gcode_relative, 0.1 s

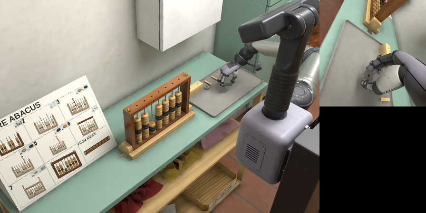R 452 -371 51, 0 0 -100, 50 87 0, 19, tips 13 24 104, 20 56 105, 5 56 105, -8 34 50. Base. Camera -277 762 1086, 54 -52 -66, -70 -71 0

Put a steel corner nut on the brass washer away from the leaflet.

G91 G1 X2.2 Y13.8 Z16.4 A0.0 B0.0 C3.3 S3.9
M100 (thumb) -0.2 1.1 0.3
M100 (middle) 0.0 -1.2 -0.1
